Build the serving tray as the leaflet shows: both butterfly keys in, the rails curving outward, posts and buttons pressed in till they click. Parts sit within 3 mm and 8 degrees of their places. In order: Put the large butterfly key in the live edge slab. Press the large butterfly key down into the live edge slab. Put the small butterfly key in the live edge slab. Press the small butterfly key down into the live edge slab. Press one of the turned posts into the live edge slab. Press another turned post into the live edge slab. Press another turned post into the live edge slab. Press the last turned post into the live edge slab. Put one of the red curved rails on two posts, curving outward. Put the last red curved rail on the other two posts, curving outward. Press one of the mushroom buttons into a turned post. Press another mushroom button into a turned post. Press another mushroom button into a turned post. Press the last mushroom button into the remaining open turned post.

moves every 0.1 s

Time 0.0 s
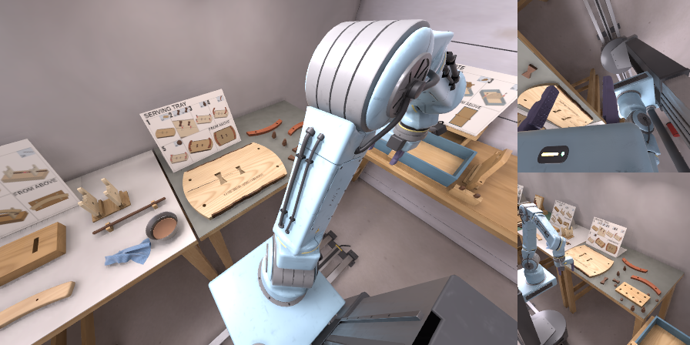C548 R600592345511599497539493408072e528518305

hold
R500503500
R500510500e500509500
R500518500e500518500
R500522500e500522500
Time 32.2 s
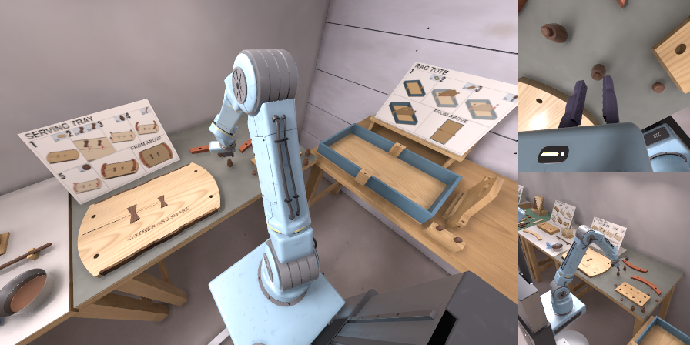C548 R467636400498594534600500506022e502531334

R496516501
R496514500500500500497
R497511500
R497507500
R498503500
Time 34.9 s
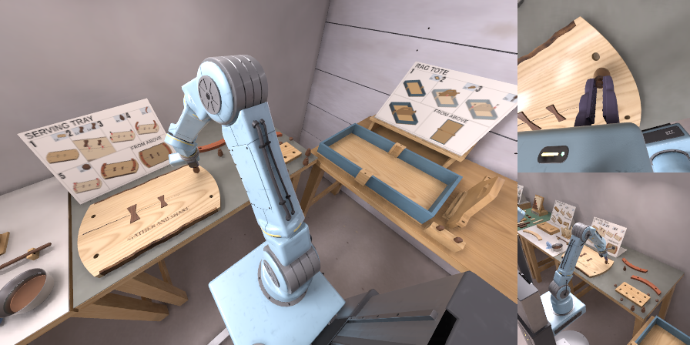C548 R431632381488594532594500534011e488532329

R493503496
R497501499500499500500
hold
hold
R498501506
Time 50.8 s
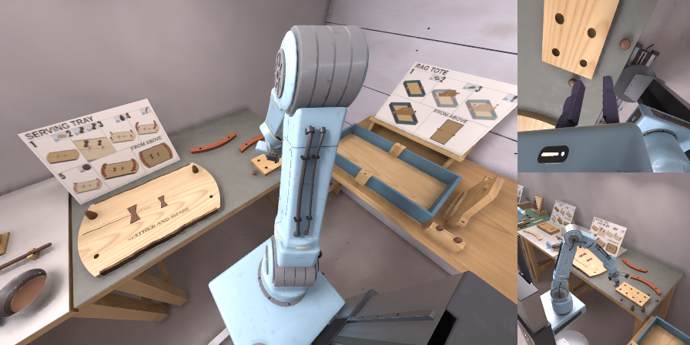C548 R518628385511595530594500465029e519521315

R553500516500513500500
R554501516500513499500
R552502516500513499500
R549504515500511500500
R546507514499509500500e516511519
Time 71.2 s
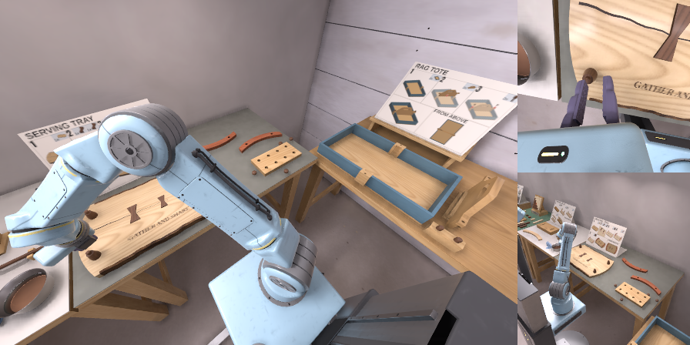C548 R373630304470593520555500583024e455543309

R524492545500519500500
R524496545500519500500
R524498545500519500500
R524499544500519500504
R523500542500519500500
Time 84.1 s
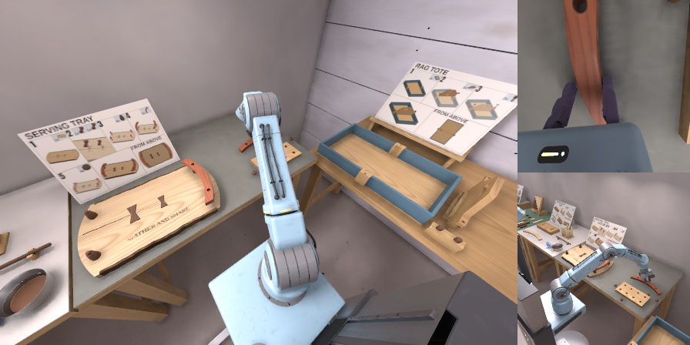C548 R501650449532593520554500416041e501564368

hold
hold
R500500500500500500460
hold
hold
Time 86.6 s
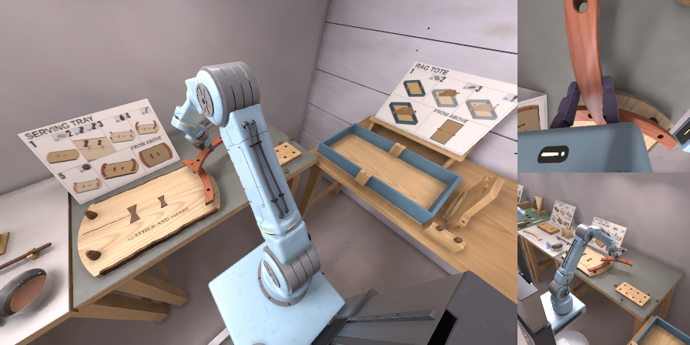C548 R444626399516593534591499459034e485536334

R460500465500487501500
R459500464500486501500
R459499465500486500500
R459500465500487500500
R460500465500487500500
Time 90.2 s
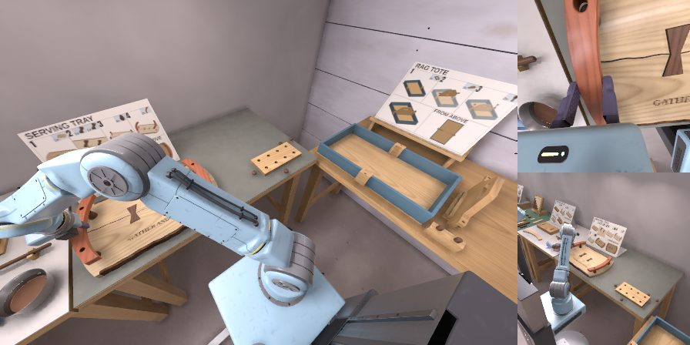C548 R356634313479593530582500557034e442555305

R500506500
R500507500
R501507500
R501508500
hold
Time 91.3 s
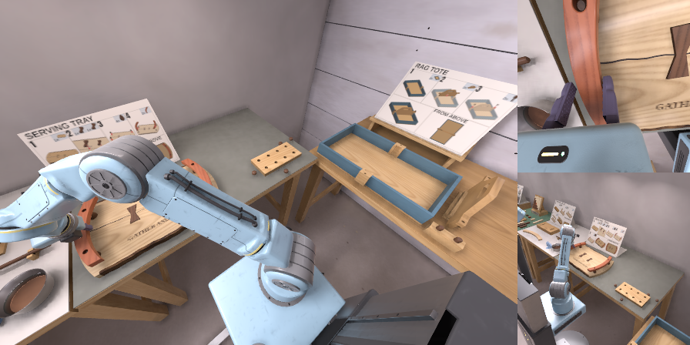C548 R357637313478593531582500557042e441556305

hold
hold
R501497501
R502492501
R504485502499500500500
R508481505
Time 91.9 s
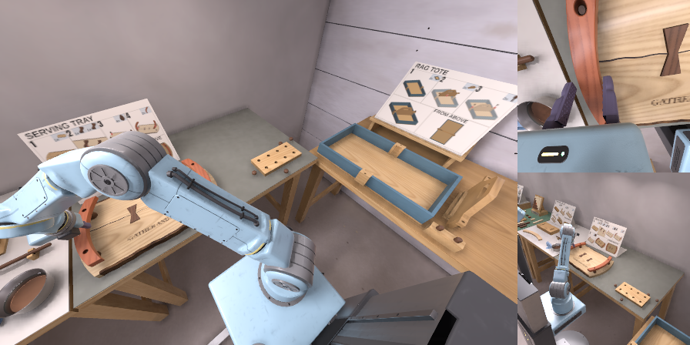C548 R358632313479593530582500557042e443554305

R522482513500501500500
R536485519499502500500
R544490523499502499500
R545495524499502499503
R545498523499503499500
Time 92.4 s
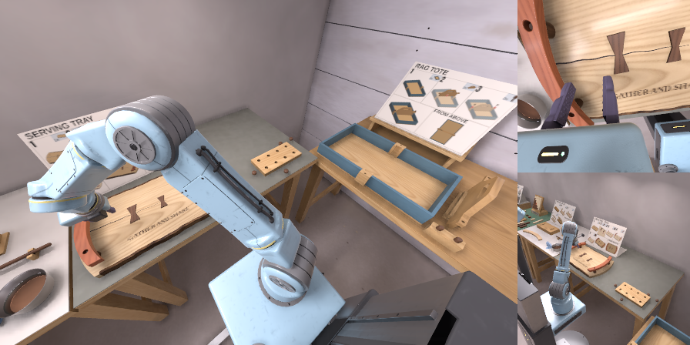C548 R379627325480593530584500555045e458541310

R547499525499504499497e533480511
R546499525499504499500
R546500525499504499500
R546500523499505499500
R546500524499505499500
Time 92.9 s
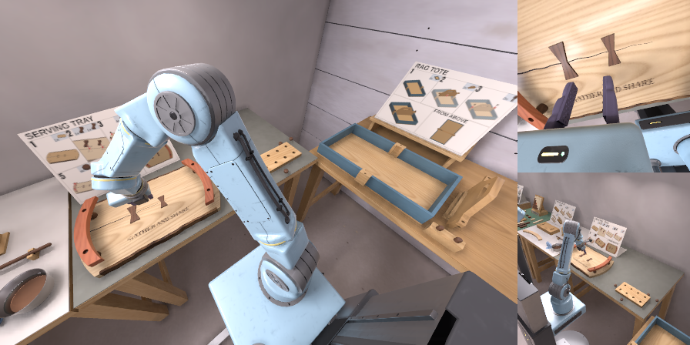C548 R402627337483594530587500548041e476531314

R546500524499506500500
R547500525499506500500
R547500525499507499503
R547500525499508499503
R546500524499508499497
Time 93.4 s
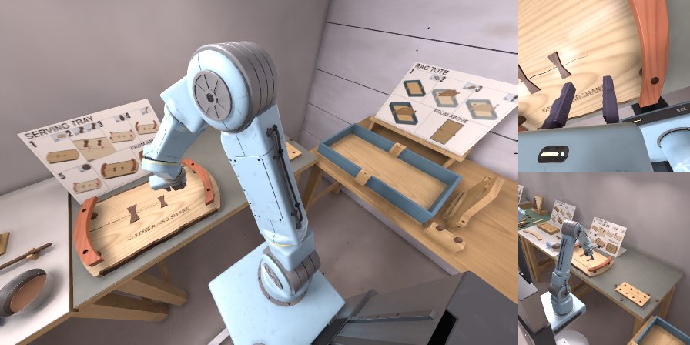C548 R430627352488595530593500536044e491524313

R546500524499508499500
R547500525499509499500
R547500524499510500500
R546500524499510500500
R546500524499510499500
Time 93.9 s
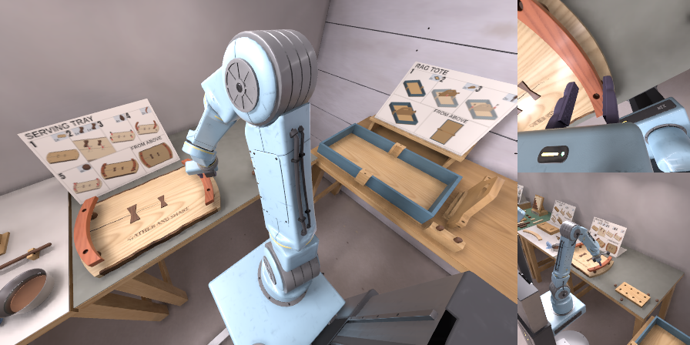C548 R456627365494595530598500519039e502521312

R545500524499510499500
R545500524499511500503
R548501525499511500503
R547503524499511500496
R546508523499511500500
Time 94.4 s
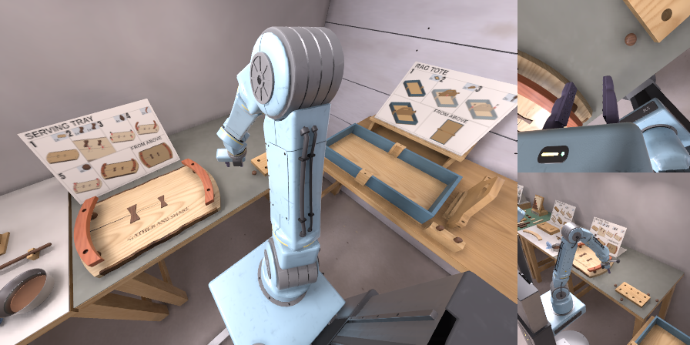C548 R479627377500596529600500500042e511521314

R544512523499510500500
R538520520499508499500
R531527516499507499500
R517526509
R507520503
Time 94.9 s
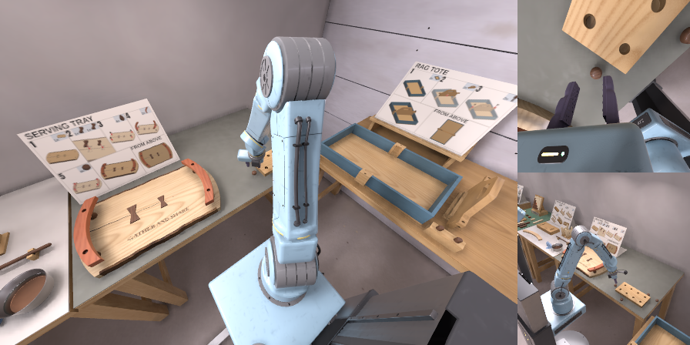C548 R498640387504596526599500486037e514526327

R501511499
hold
hold
hold
R498506501501501501495
R497512502501501501493
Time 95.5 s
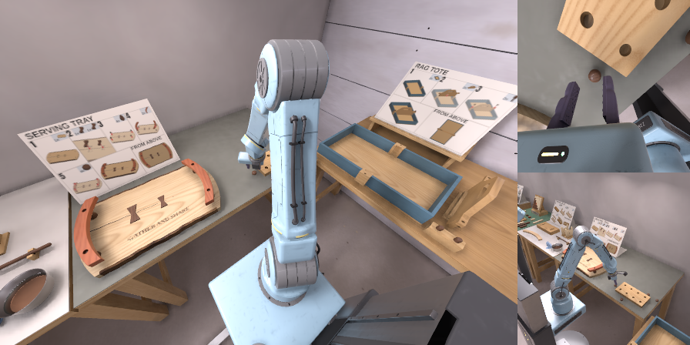C548 R498643387504596527599500486037e512527330

R497514501
R497513500500500500497
R497510500
R497506501
hold
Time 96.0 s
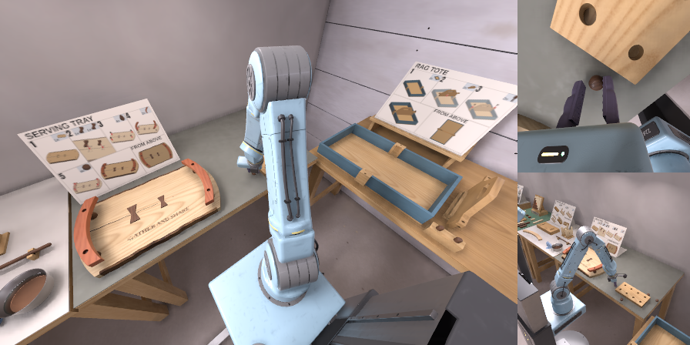C548 R496649387503596527599501486028e507530334

R500501500
R500500500500500500472
R500500500
hold
hold
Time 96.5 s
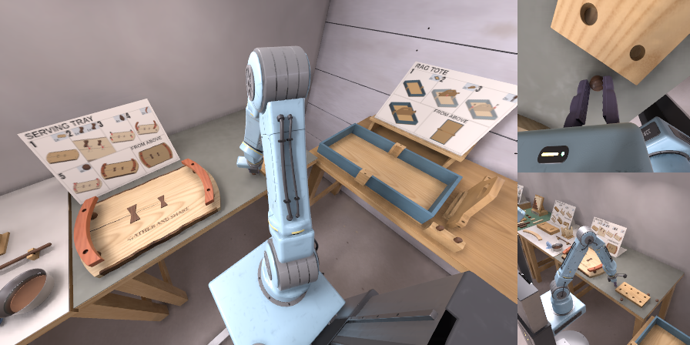C548 R496649387503596527599501486020e507530334

hold
hold
R500490500500500499500
R499479499
R495468495500498500500
R489461490500497500500
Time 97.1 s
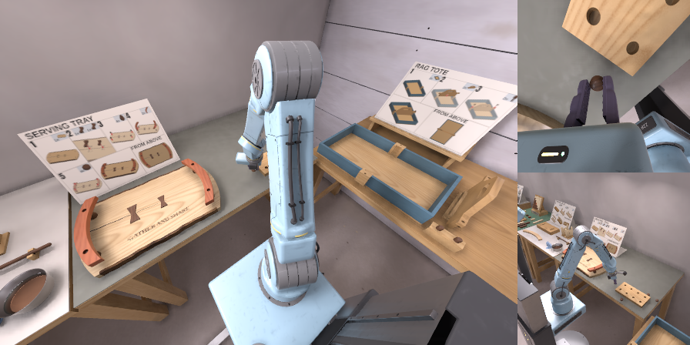C548 R495641386504596528599500487020e511526328

R481462482500494500500
R474470475500491500500
R470480471499490500500
R467488468499488500500
R465494466500487500500
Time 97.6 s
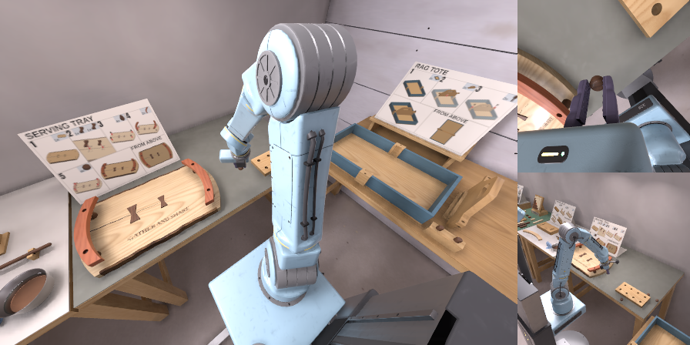C548 R481626373499596528600500504020e512520310

R464498464500486500500
R464501465499486500500
R464502466499485500500
R467503467500486500500
R470504470500487501500
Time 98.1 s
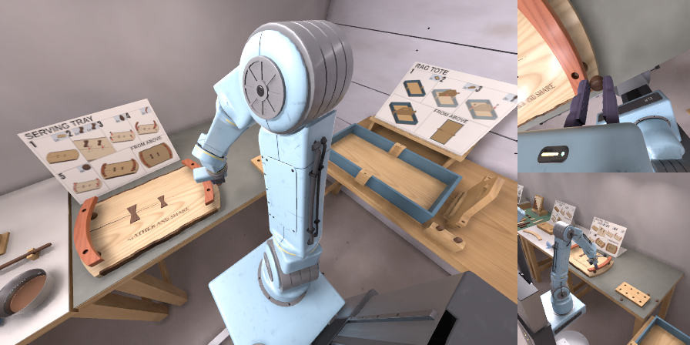C548 R461626353492596527595499531020e508518303

R478506479500490501500
R486508486500494500500
R494505493
R498501499499499500500
R500500501
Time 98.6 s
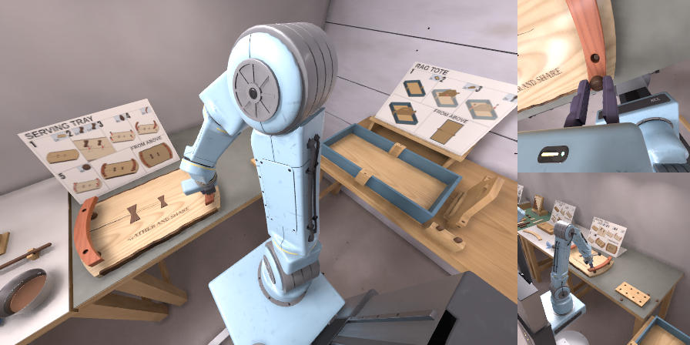C548 R454628346490596526592499540020e506519304

hold
R500500501
R498501506
R495502512500500501500
R494503514
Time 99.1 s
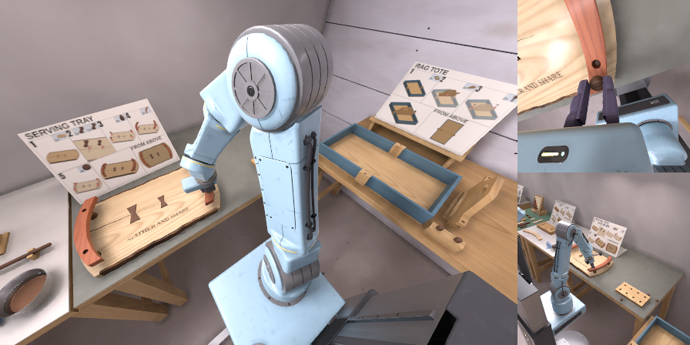C548 R453629349489596525591500541020e505520307

R495503514
R496504510
R498505505
R499504501
R500505500
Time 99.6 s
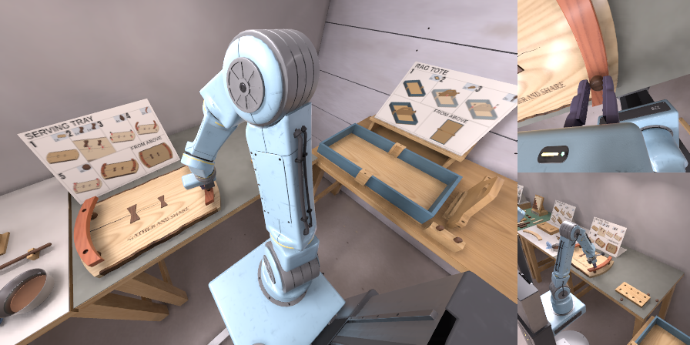C548 R452631354489596525591500541020e503521312

R500506500
R500506500
R500507501
R500505500
hold
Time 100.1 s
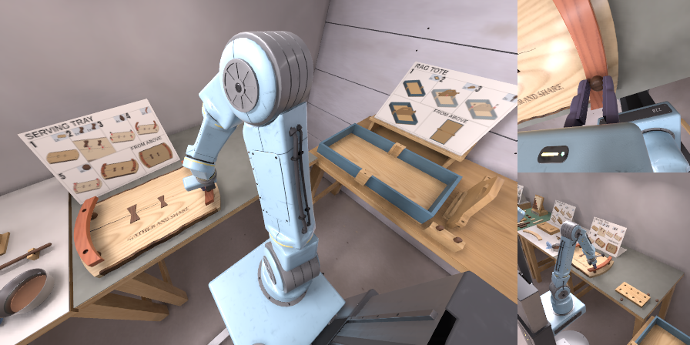C548 R452633354488596525591501541020e501522313

hold
R500502500
R501501500500500499514
R501500500500500499508
hold
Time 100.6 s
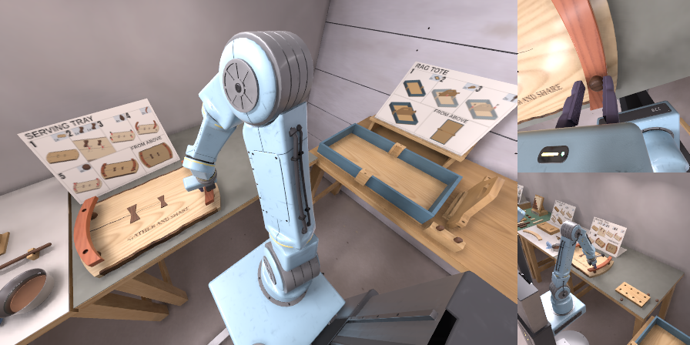C548 R452633354489596525591500541029e501522313

hold
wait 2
R501498501500500501500
R502494502
R504488503500502500500
R508483507500504500500
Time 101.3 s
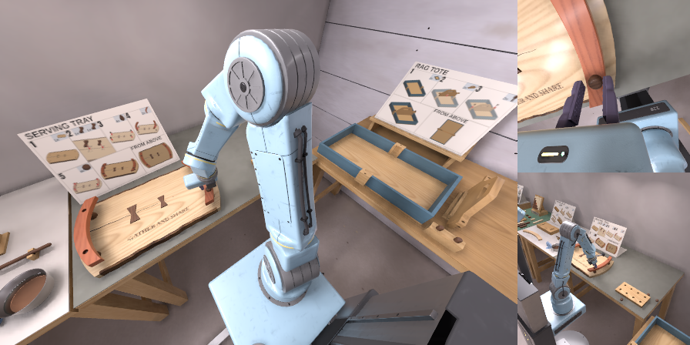C548 R453631354488596525592500540029e504521311

R520483520500508500500
R531488531501513500504
R536493536501516500500
R537495537501516500500
R537498537501515500500
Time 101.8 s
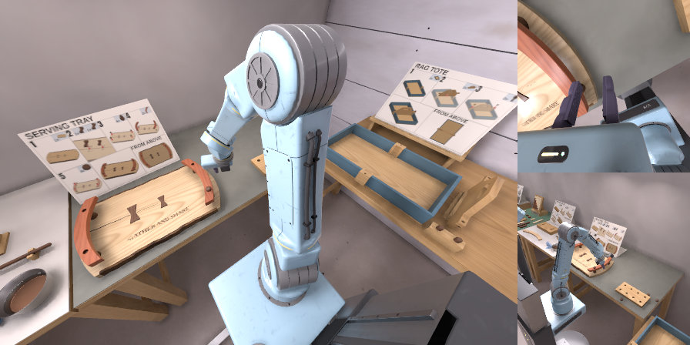C548 R467625368494596528598500520033e510520311

R538500539502515500500
R539500538502514500500
R538500537501514500500
R537500537501513500500
R537501538501512499500
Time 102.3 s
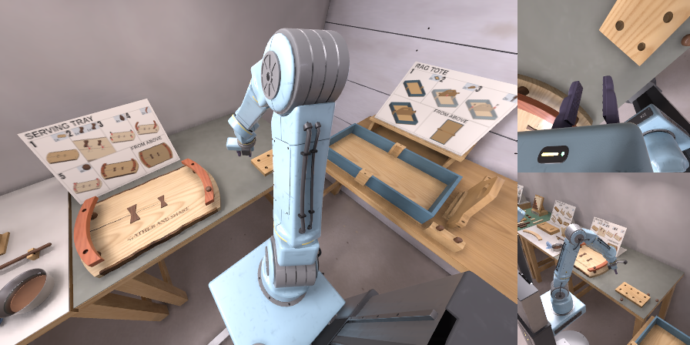C548 R490624391502595531599501490033e515523320

R538500537502512499500
R537500537502511500504
R538500538502511500500
R537501537501510499500
R538500537501509499500
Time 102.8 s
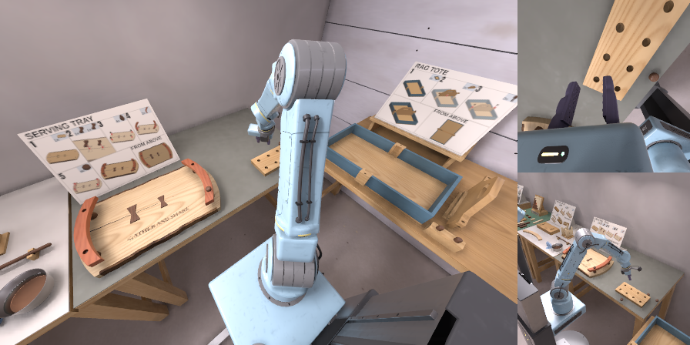C548 R511624412510594532595500469037e520528332

R537500537501509499500
R537500537502509499500
R537501538502508500500
R538503537501507500500
R537505537501507499500
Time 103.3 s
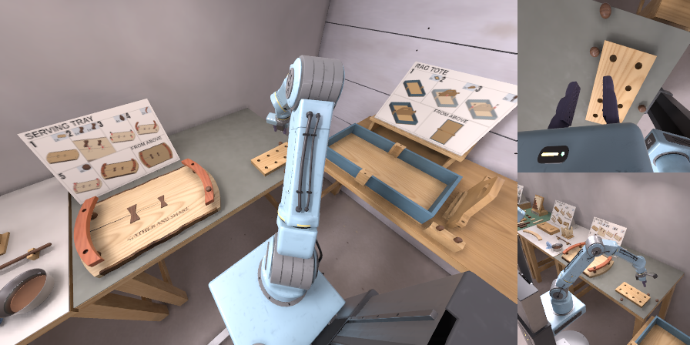C548 R532625433516594531589501454037e528538346

R536510537501506499500
R534516534502505499500
R530526529502505499500
R521532521501504499500
R511529511
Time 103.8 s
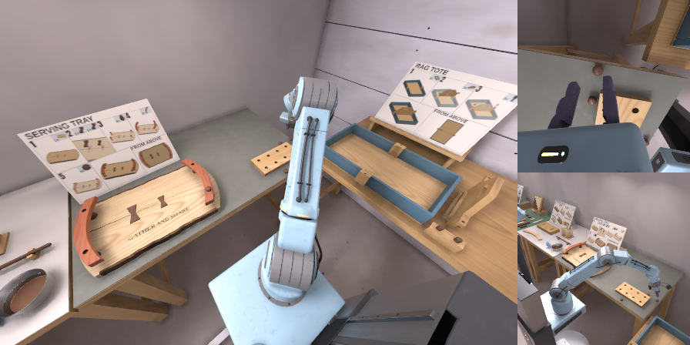C548 R549636449520593531583500445037e535553360

R503522504
R500512501
hold
hold
hold
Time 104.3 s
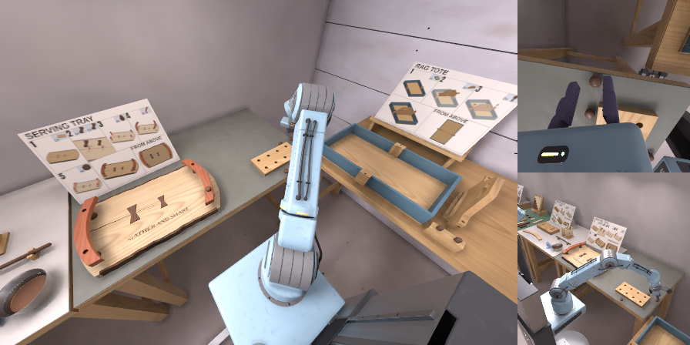C548 R550642451521593531583500445037e535556363

R497505499500500500496
R496510498500500500494
R496513499e495504504
R496512500500499500497e495504504
R496510501e496504503
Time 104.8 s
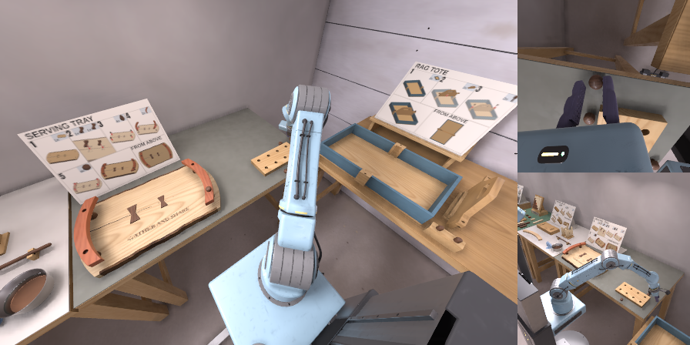C548 R548647450520593531584500445028e534558365

R497506501
hold
hold
R500500500500500500472
hold
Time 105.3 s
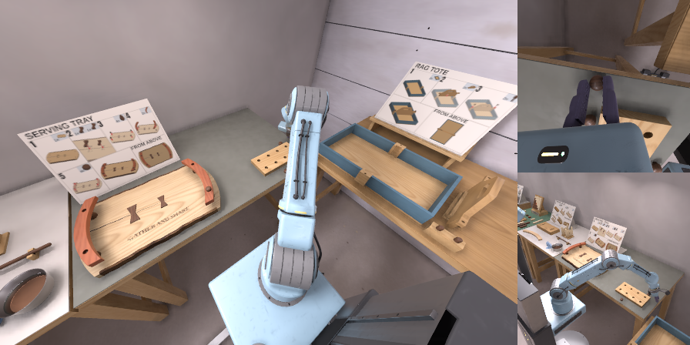C548 R548648451520593531584500445021e533559365

hold
hold
hold
hold
R500489500
R498477499
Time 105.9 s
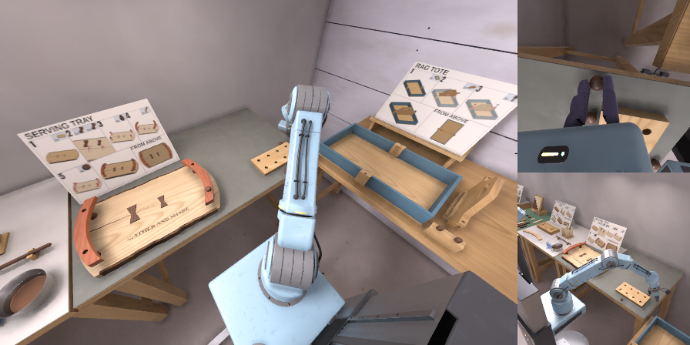C548 R547645450520593531584500445020e533558365

R492464495500499500500
R484459490500498500500
R473462484500496500500
R464470479500494500500
R458480475500493500500
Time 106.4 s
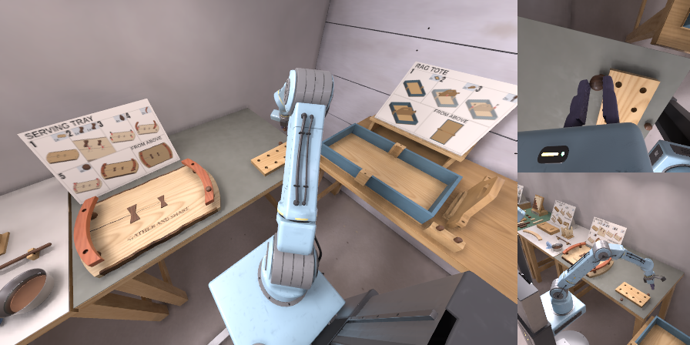C548 R536627444518593533587500450020e528545354

R456488473500493500500
R455494472499492500500
R455498473499492500500
R454499472500491500500
R454500472500491500500
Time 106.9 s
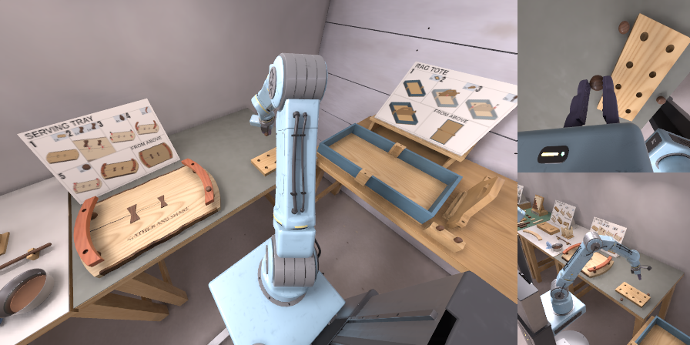C548 R509624427513592536594500466020e518535342

R453500472500490500500
R453500472499490500500
R455500472499490500500
R454500472500489501500
R454500472500489501500
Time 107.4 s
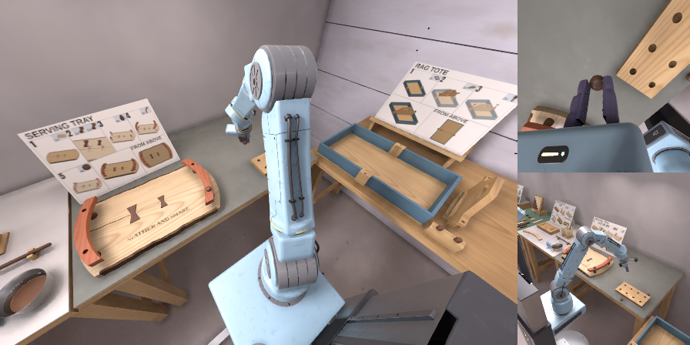C548 R483624411505593537599500486020e509529334

R455500473500489500500
R453500472500489500500
R454500472500489500500
R455500472500488500500
R454500472500488500500
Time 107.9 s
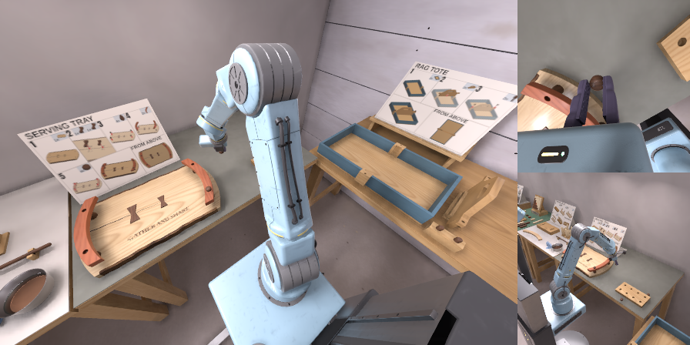C548 R457624396497592538600500508020e501527327

R454500472499488500500
R454501472499488500500
R453501472500488500500
R454500472500488500500
R455499473500489500500
